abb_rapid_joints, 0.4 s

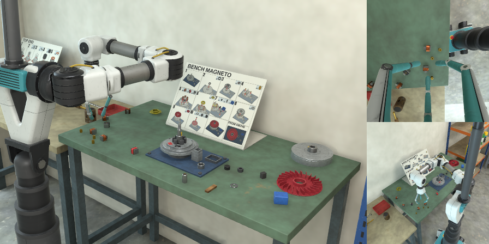R joints 95 26 -85 116 -86 95 132, 371 10 103, 0 0 -100, -74 67 0, 48, tips 0 -30 199, 26 15 199, -27 16 199. Torso joints 314. Base. Camera -921 -1222 791, 79 49 -38, 53 -85 1
MoveAbsJ [95.3,26.0,-85.0,115.5,-86.4,94.6,132.1], vmax, fine, tool0;
g_MoveTo 48.2;
Set_thumb [0.0,-30.1,198.9];
Set_index [26.3,15.4,199.1];
Set_middle [-26.7,15.6,199.2];
Set_torso [314.2];
Set_base [0.0,0.0,0.0];

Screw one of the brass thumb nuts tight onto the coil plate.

MoveAbsJ [92.3,28.2,-85.6,122.3,-89.5,94.2,88.5], vmax, fine, tool0;
g_MoveTo 25.0;
Set_thumb [0.0,-20.8,198.4];
Set_index [16.6,9.2,198.1];
Set_middle [-16.8,9.4,198.1];
